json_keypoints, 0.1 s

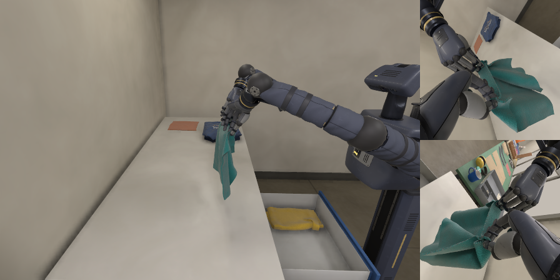R 687 -38 1193, 42 -1 -91, 4 100 0, 2, tips 15 40 124, 21 58 125, 7 57 127, -13 50 121, -28 52 109. L 690 94 1193, 42 -1 -91, 3 100 1, 0, tips 17 -42 123, 22 -55 125, 9 -53 126, -13 -49 122, -28 -50 109. Base. Camera 772 899 1487, 0 -93 -38, -100 0 0
{"right": {"points": [635.9, -36.1, 1301.4, 686.1, -48.7, 1192.6, 686.9, -26.7, 1192.6], "thumb": [15.0, 40.3, 123.5], "index": [20.8, 57.8, 125.3], "middle": [7.1, 56.9, 126.6], "ring": [-12.7, 50.4, 121.4], "little": [-28.0, 52.4, 109.4]}, "left": {"points": [639.6, 94.5, 1301.5, 690.7, 103.5, 1192.8, 690.1, 83.6, 1192.7], "thumb": [17.5, -41.6, 123.2], "index": [22.3, -54.9, 124.6], "middle": [8.6, -53.1, 126.1], "ring": [-12.9, -48.5, 121.5], "little": [-28.0, -50.2, 108.8]}, "base": [0.0, 0.0, 0.000]}

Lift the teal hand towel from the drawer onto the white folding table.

{"right": {"points": [636.4, -36.0, 1301.3, 686.6, -47.8, 1192.5, 687.3, -27.8, 1192.5], "thumb": [21.1, 79.8, 98.5], "index": [19.6, 33.8, 114.0], "middle": [5.4, 41.5, 118.8], "ring": [-12.5, 50.2, 122.0], "little": [-27.9, 52.4, 109.4]}, "left": {"points": [640.3, 94.5, 1301.2, 691.4, 103.5, 1192.5, 690.8, 83.5, 1192.4], "thumb": [21.4, -80.6, 97.7], "index": [19.6, -33.2, 113.4], "middle": [4.7, -38.2, 118.0], "ring": [-12.8, -48.1, 121.9], "little": [-27.8, -49.5, 109.7]}, "base": [51.7, 0.0, 0.000]}
